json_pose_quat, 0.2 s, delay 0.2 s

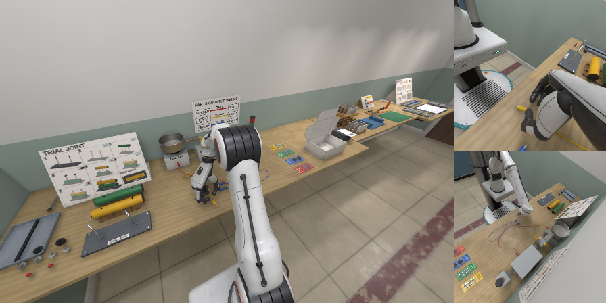R 492 -23 31, -28 -21 -94, -30 95 -13, 8, tips 24 46 154, 25 88 157, 9 62 105, -14 57 94, -30 56 84. Base. Camera 20 118 707, 71 -35 -60, -44 -90 0
{"arm": {"position": [0.492, -0.023, 0.031], "rotation": [0.155, 0.140, -0.974, 0.087], "gripper": 0.008, "thumb": [0.024, 0.046, 0.154], "index": [0.025, 0.088, 0.157], "middle": [0.009, 0.062, 0.105], "ring": [-0.014, 0.057, 0.094], "little": [-0.030, 0.056, 0.084]}, "base": [0.000, 0.000, 0.000]}

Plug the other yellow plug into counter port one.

{"arm": {"position": [0.479, -0.029, 0.004], "rotation": [0.172, 0.141, -0.971, 0.090], "index": [0.026, 0.088, 0.157], "middle": [0.008, 0.062, 0.105]}}
